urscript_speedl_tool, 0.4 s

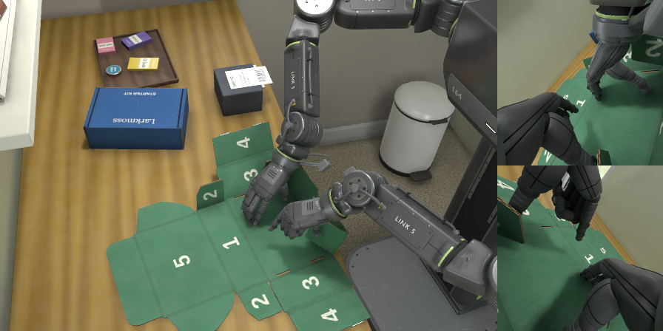R 61 946 725, -2 100 -2, -71 -3 -70, 81, tips 13 -11 102, 17 88 105, 3 90 105, -11 90 102, -24 88 86. L 109 904 638, -13 99 0, 99 13 -5, 60, tips 12 10 103, 13 -88 104, 5 -37 63, -8 -34 55, -18 -33 50. Base. Camera 958, 1 74 67, 100 -1 0

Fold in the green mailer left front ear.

speedl(in_tool([0.000, 0.000, 0.000, 0.00, 0.00, 0.00]), a=5) # right
rq_move(27) # right
set_thumb([0.000, 0.000, 0.000]) # right
set_index([0.000, 0.000, 0.000]) # right
set_middle([0.000, 0.000, 0.000]) # right
set_ring([0.000, 0.000, 0.000]) # right
set_little([0.000, 0.000, 0.000]) # right
speedl(in_tool([0.029, 0.021, 0.007, 0.00, -0.01, 0.03]), a=5) # left
rq_move(67) # left
set_thumb([0.003, 0.000, -0.001]) # left
set_index([0.000, 0.000, 0.000]) # left
set_middle([0.000, 0.000, 0.000]) # left
set_ring([0.000, 0.000, 0.000]) # left
set_little([0.000, 0.000, 0.000]) # left
set_base([0.000, 0.000, 0.000])
